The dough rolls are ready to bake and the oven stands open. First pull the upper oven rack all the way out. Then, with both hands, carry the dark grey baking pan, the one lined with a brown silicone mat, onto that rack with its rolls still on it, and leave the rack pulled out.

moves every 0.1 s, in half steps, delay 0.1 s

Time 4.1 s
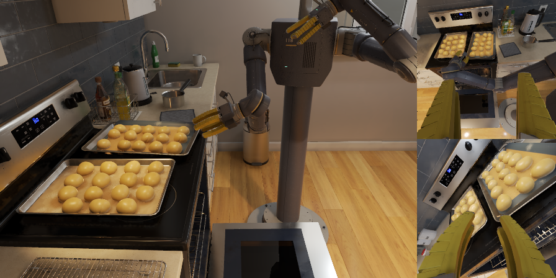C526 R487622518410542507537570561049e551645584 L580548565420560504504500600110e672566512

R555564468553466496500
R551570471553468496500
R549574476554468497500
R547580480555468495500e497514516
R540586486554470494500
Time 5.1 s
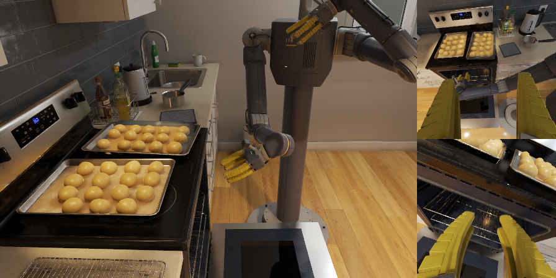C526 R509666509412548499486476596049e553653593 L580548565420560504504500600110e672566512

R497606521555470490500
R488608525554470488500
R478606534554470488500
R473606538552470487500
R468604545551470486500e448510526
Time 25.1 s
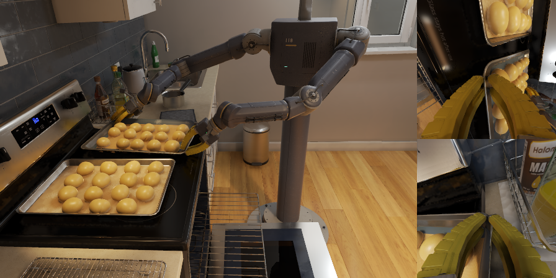C526 R375645608418557491516536592004e456604692 L469645525423563507438423510007e595609552

R511450494493500506500 L508452502488504507500e526496472
R511450494493502506500 L508452502489504506500
R511454496493502506500 L508456502489504506500
R508462497 L505466503
R508474497496502503500 L504476502492502503500
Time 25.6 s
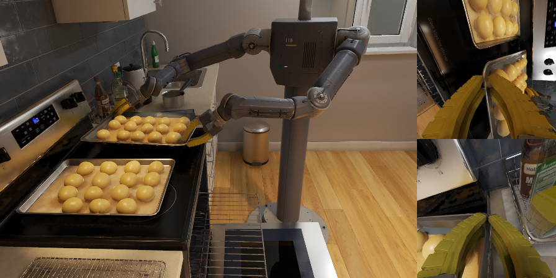C526 R377636607416552488514542590003e456601695 L472635525420559503442420515008e602610546

R504484497 L501484503
hold
hold
hold
R502486492500500500500 L503490499
R501482483500498500500 L504486495
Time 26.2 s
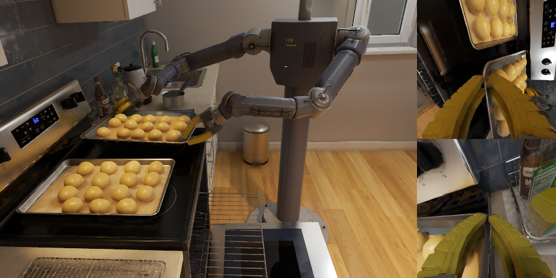C526 R378634607415551488514543589003e456600696 L472634525419559502442420515008e603610545

R500476467500496500500 L509480486496498500500
R500470453501494498500 L514474480496496500500
R501462436501492498500 L521466470496494500500
R503456422500490500500e492522437 L527460462496494500500
R506452408500490500500 L533456453494492499500
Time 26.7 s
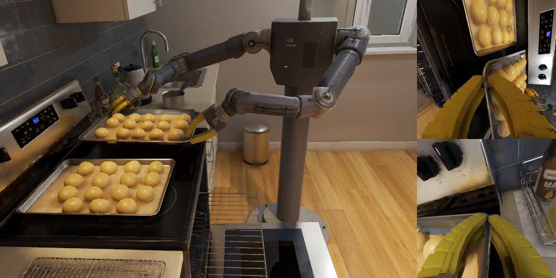C526 R377630597416552484509543590003e454599689 L475630520419559499442420512008e606608542

R510450399500488500500 L538456447494490499500
R516450395499488502500 L541456444496490500500
R522454396499488502500 L544456443496492500500
R528456394500490500500 L548456441496492500500
R532458394500490500500 L552460440494492499500
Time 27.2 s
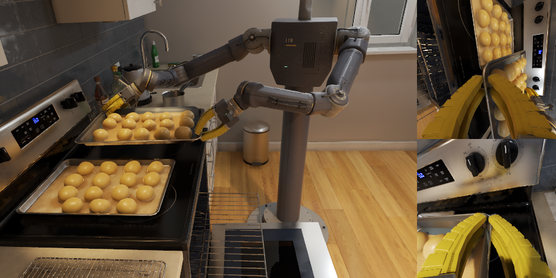C526 R380619569418552475498542591003e453608667 L487619504420559489441420505008e614604534

R537460396500490500500 L555464439494492499500
R543464399500492500500 L557468439494494499500
R551466400498492499500 L561470436496496500500
R557470401498492499500 L566474434496496498500
R562474405500494500500 L568476435495496497500
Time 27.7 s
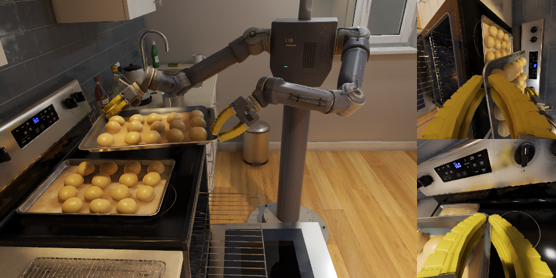C526 R391612542421552468491542590003e457612641 L503612486421558483441419500008e626601527

R566478407500496500500 L571480434494496499500
R571482410500496500500 L573484433
R575486416500496500500 L575488434494498499500
R580490418 L580492433495498497500
R585492423500498500500 L581496434
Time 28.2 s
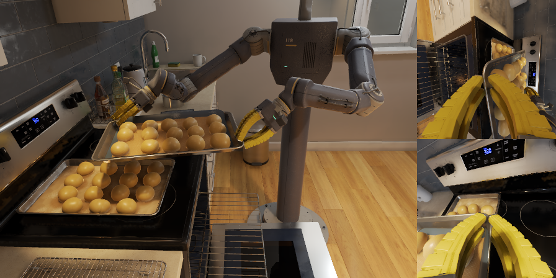C526 R406610520422552465487542590003e465614620 L520610469421558480441419498008e640599521

R588496426 L584498433
R590500430 L585504436
R592504435 L586508439e545502493
R595506438 L588510439
R597510444500502500500 L589514442
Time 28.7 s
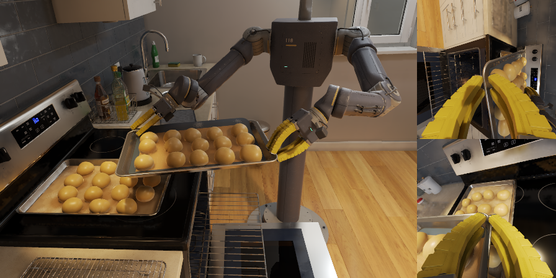C526 R431613500422551464486542590003e478617602 L545613450422559479441420498008e653598518

R598512446 L590516445495504497500
R600516452499502497500 L591520447
R600522456499502497500 L589522451
R600526461500504500500 L591528456496504500500
R600530465 L591534461
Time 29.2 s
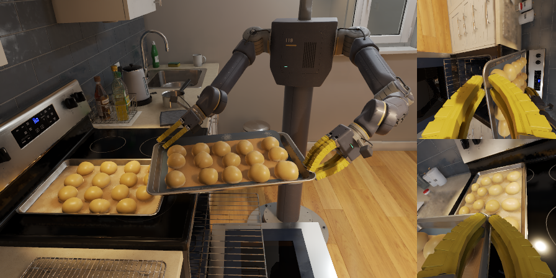C526 R456620487422551465488543590003e494622589 L569620435421559480441420499008e664598517

R600536474 L590540467
R600542480501502498500 L589544475495504497500
R596546488 L587550483
R594552497501502498500 L584554491
R589558508 L579560501
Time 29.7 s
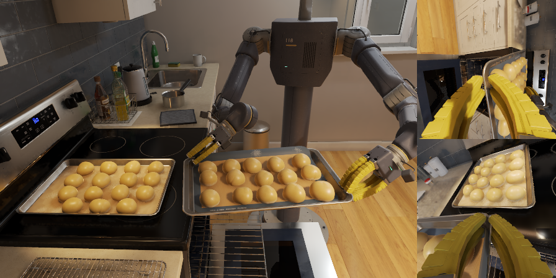C526 R481634482421551467490543590003e512630583 L593634428421558482441419500008e673600518

R582564514500502500500 L575566511495504497500
R576568522 L568572521
R571572529501502498500e540542523 L562574527
R564574534 L557576533
R558576536 L551580537e544556538
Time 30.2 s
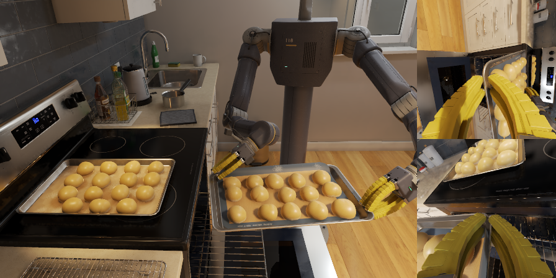C526 R501654488420551467491543590003e525642588 L612655432421558483441419501008e685611523

R551580542 L544582543e540558541
R541582544 L536584546e536556541
R532584546 L528586548
R524586549 L520588551
R516586551 L510588553
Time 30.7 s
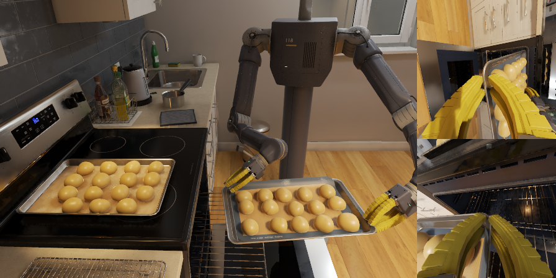C526 R511678500420551468491543590003e531654599 L623679444421558483441419501008e695626534

R510586553 L503586554
R506586554e496526547 L499586555
R501586554501502498500e493522543 L496588556496504498500
R495584553e494520541 L490588555
R492586554e495518540 L486586553
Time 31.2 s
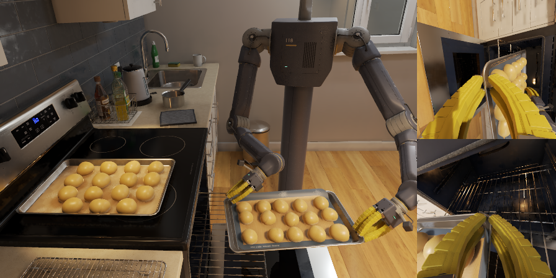C526 R512704515420551468491543590003e530662613 L624704458421558483441419500008e697639544

R491578549e493514534 L484580548
R489572541e493510525 L482572543
R487558532 L482560534
R486548525 L479550526
R486536516 L479538517
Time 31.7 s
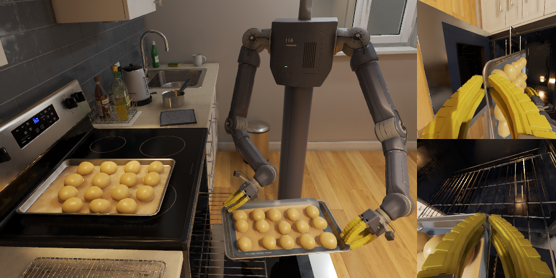C526 R509724526420551468491543590003e528665622 L620725470420558484441419501008e690648552

R487526509 L482528511
R491514505 L485518504
R496506500 L490510502
R499500497 L494500499
hold
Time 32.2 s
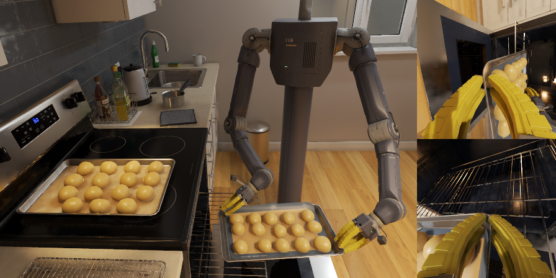C526 R506730529420551468491543590003e528666623 L617731472420558483441419501008e682650552

hold
R501498498500502500521
hold
hold
hold
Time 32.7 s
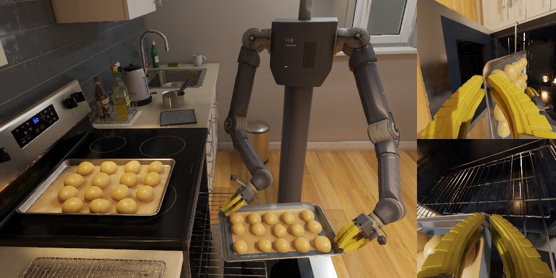C526 R506730529420551468492543590014e528666622 L617731472421558483441419501008e682650552

hold
hold
R504494502
R509484504
R521468507
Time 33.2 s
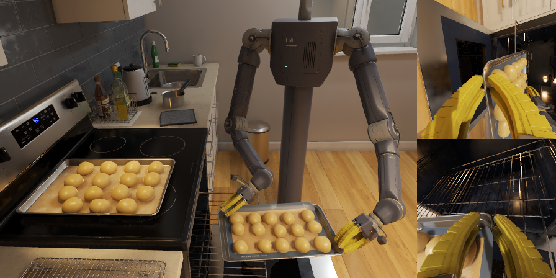C526 R507729529420551469492543590026e528666622 L617731472421558483441419501008e682650552

R532452513
R539432511500500500513 L491494500
R542424513 L486494502
R538426513500500500529e513510519 L472492507
R532434511e512506512 L456486513
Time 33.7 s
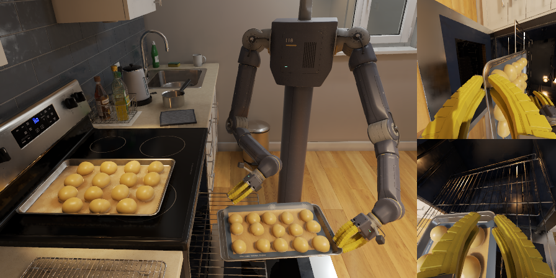C526 R515716532421552469492542590026e530669629 L616731472421559484441420501007e682650552

R523450508499500502531 L444482516
R515466505 L438480515
R507482503 L435480516496502500500
R502494501502502501500 L429486520
L424492522
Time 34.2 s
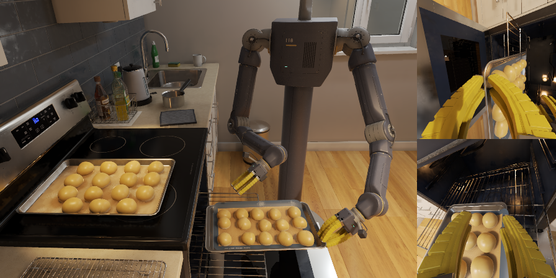C526 R521703534421552468492543590060e533670631 L600727477420558484441420503006e681653555

L418496524
L417496525496502498500e453512511
L417498525e449510509
L417498525
L419496522
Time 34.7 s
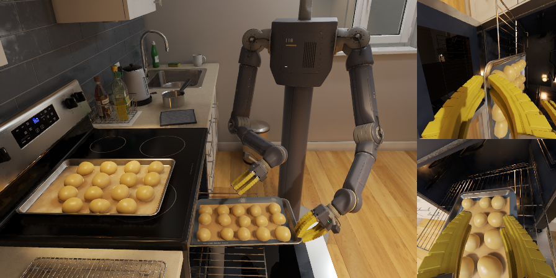C526 R521703534420552469492542590060e533670631 L578727484420558484441419503006e670655557

L418498524
L417498523
L416498525
R500500500 L418498524
L420500525
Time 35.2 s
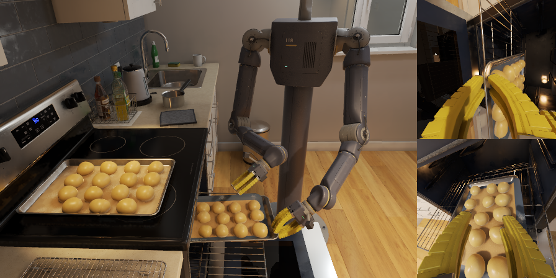C526 R521703534420552469492542590060e533670631 L556727490420558484441419502006e655655559

L423502524
L439504518
L464508510
L486508502
hold
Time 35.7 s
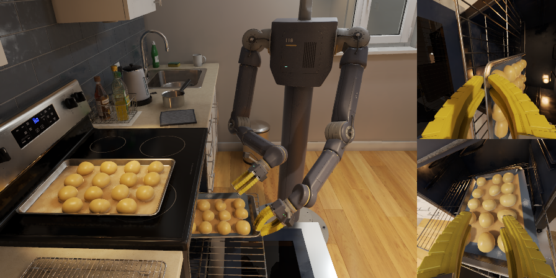C526 R521703533420552469492542590060e533670631 L541728495420558484441419503006e639652560

hold
hold
L498502499496502498520
hold
hold
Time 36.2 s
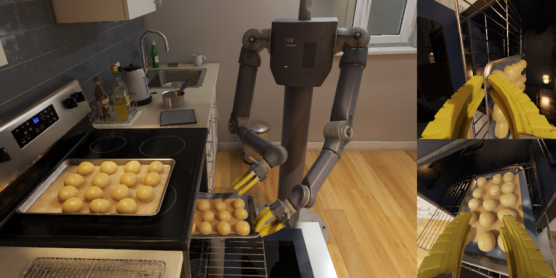C526 R521703533420552469492542590060e533670631 L540729495420558484441419503006e637651560

hold
hold
hold
hold
hold
hold
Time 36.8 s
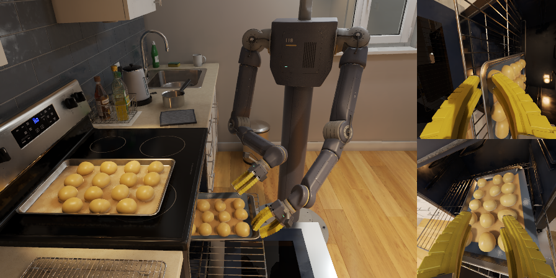C526 R521704534420552469492542590060e533670631 L540729495420558484441420503028e637651560

hold
L507498499
L515496500
L530490501
L548478500500500500503
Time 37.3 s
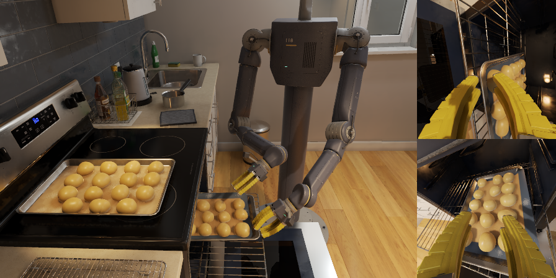C526 R521703534420552469492542590060e533670631 L542728495420558484440420504028e640652560

L563462503500500500513
L566446504e609518502
L566436504502500501523e603510502
L565434502
L561440502501502503522
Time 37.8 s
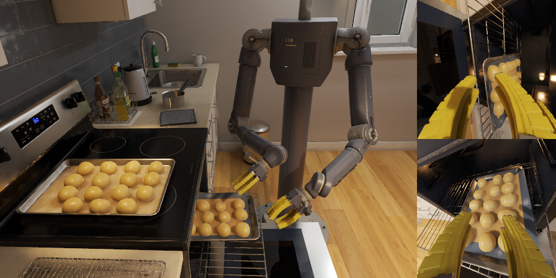C526 R521703534420552469492542590060e533670631 L559715496421559483440420504042e666657560

L550448501
L539462503
L524476500500500500500
L512488499
L504494500
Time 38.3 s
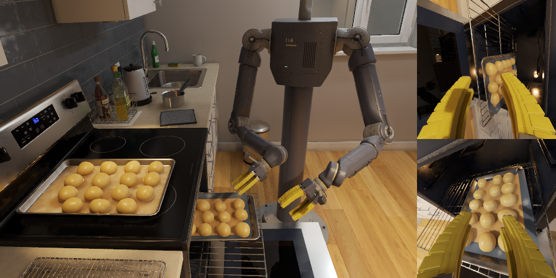C526 R521703534420552469492542590060e533670631 L569704496421559483440420504059e682656559

hold
hold
hold
hold
hold
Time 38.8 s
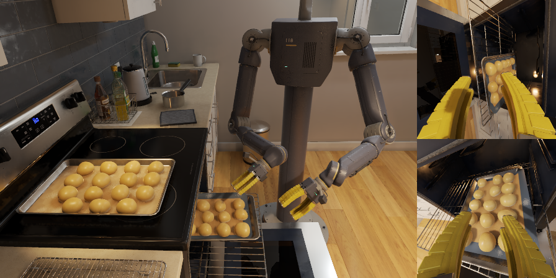C526 R521703534420552469492542590060e533670631 L570704496421558484440420504059e683655559

hold
hold
hold
hold
hold
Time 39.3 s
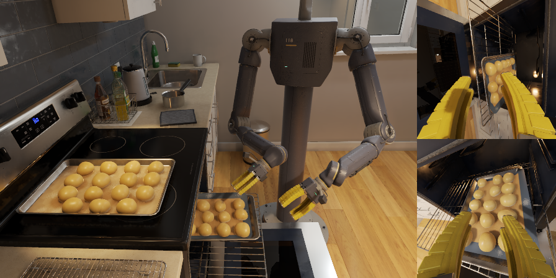C526 R521703533420552469492542590060e533670631 L570704496421558484440420504059e683655559

done
